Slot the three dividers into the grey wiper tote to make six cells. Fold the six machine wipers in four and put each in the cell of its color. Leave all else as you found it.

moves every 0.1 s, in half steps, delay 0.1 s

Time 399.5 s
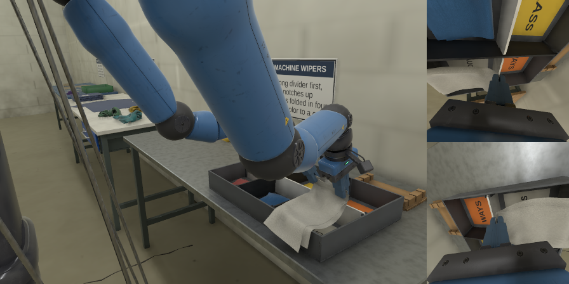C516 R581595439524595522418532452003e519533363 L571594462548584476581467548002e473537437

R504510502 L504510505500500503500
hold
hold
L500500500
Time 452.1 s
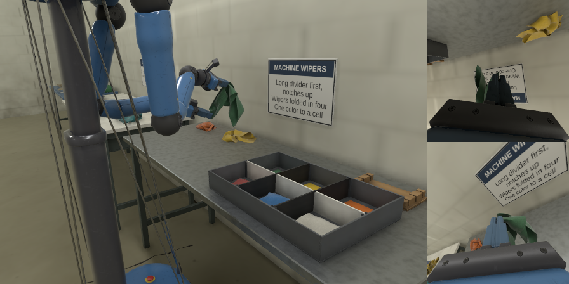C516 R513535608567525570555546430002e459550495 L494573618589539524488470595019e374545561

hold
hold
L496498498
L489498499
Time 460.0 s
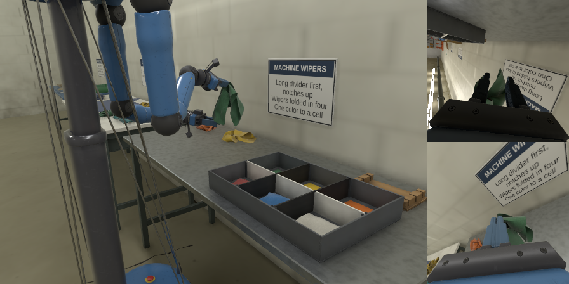C516 R513535608567525570555546430002e459550495 L503582616592514463537500593036e401551578

L542494492499506496500
L536498491500504497500
L529500492
L522500492500500500500
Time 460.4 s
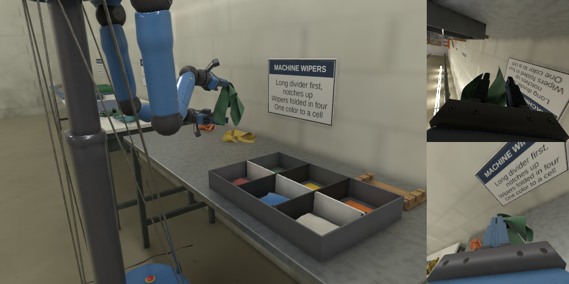C516 R513535608567525570555546430002e459550495 L513581615590510459542499591036e407550585

L514502491
L507500497
hold
hold
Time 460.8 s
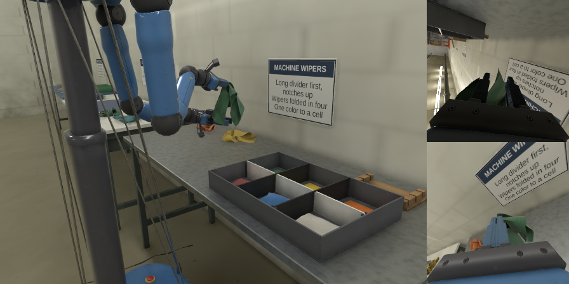C516 R513535608567525570555546430002e459550495 L516581614590511459542500591036e408550585

hold
hold
hold
hold
L505500496
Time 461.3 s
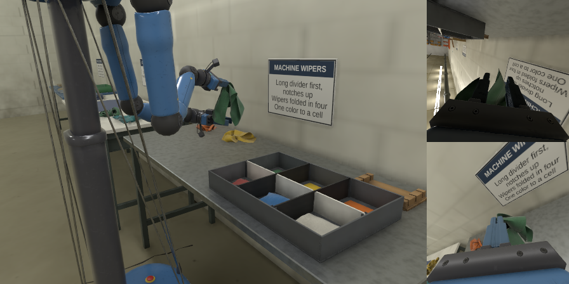C516 R513535608567525570555546430002e459550495 L516581614590511459541500591036e408550585

L512500493
L522500490
L528502487
L528502487
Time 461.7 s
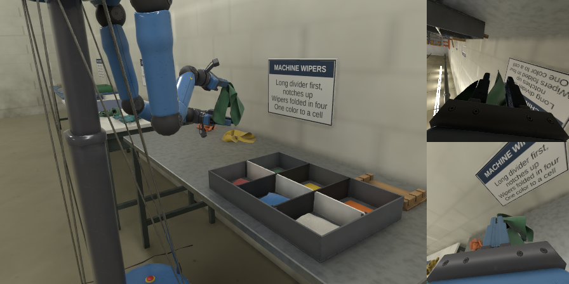C516 R513535608567525570555546430002e459550495 L520581612590510459542500591036e409550586

L526502487
L521502488
L515500493
L507500497
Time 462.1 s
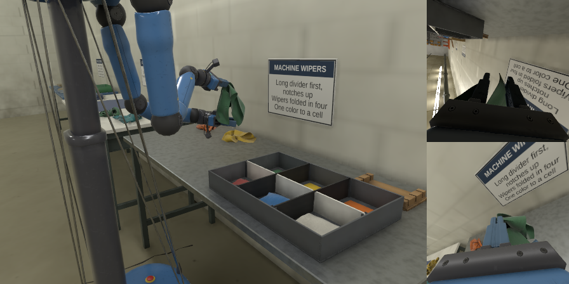C516 R513535608567525570555546430002e459550495 L525582609590511459542500591036e412549587

hold
hold
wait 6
L500498500498500501490
L500498500498500501490
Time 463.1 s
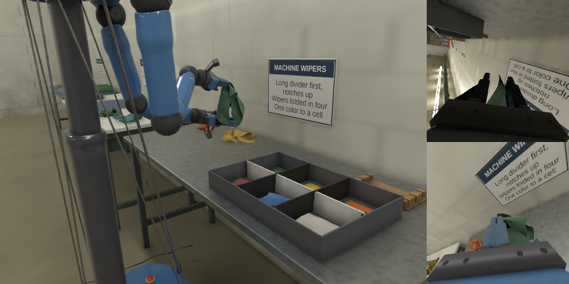C516 R513535608567525570555546430002e459550495 L526582609590511459541500591036e413549587

L500500500500500500490
hold
L500500500500500500474
hold
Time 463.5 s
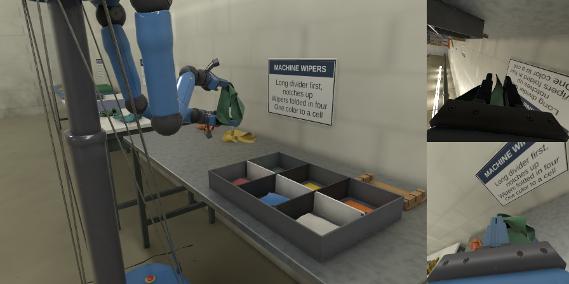C516 R513535608567525570555546430002e459550495 L526582609590511459541500591026e413549587

hold
hold
hold
hold
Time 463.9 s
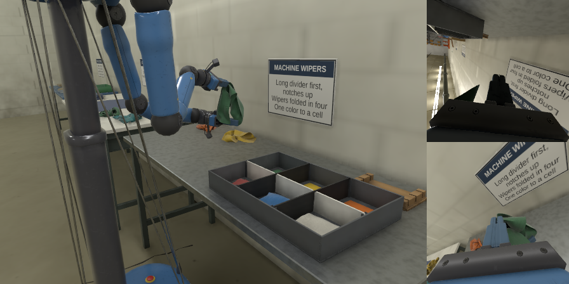C516 R513535608567525570555546430002e459550495 L526582609590511459541500591002e413549587

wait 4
R500500500500500500509
hold
hold
hold
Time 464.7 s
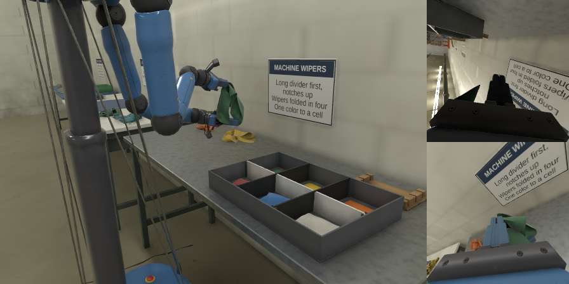C516 R513535608567525569555546430003e459550495 L526582609590511459541500591002e413549587

hold
hold
hold
hold
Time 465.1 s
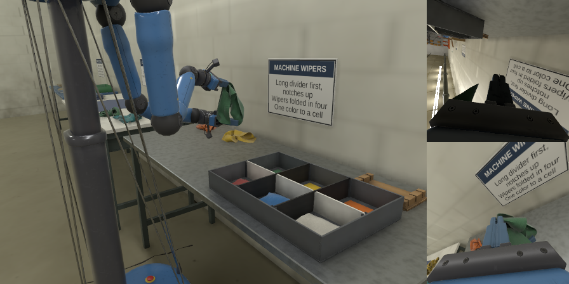C516 R513535608567525570555546430003e459550495 L526582609590511459541500591002e413549587

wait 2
L500502500
L502506499
L503508500
L503508500
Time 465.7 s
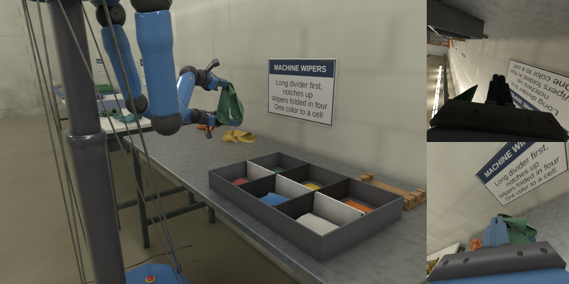C516 R513535608567525570555546430003e459550495 L526583609590511459542500591002e413549587

L503510500
L503512500
L503510500
L503510500
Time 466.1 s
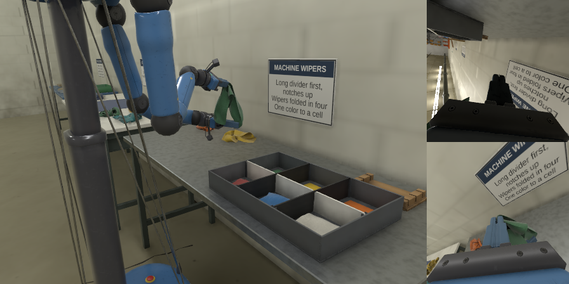C516 R513535608567525570555546430003e459550495 L527585609590511459542500591002e415549589

R499498498 L503510500
L503510500
L503510500
L503512500
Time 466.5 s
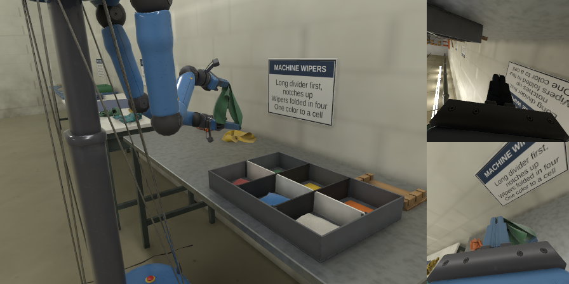C516 R513535608567525569555546430003e459550495 L527588609590511459542500591002e416549590

L503512500
L503510500
L502510499500500500500
hold
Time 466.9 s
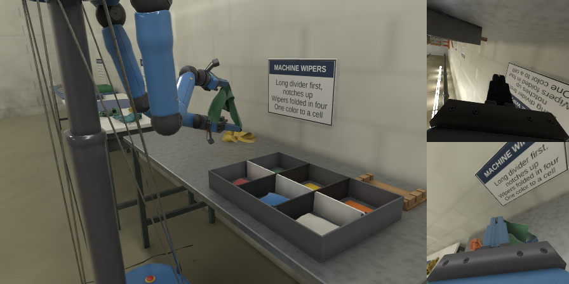C516 R513536608567526569555546430003e459550495 L528590609590510459542500591002e418548591

hold
hold
hold
hold
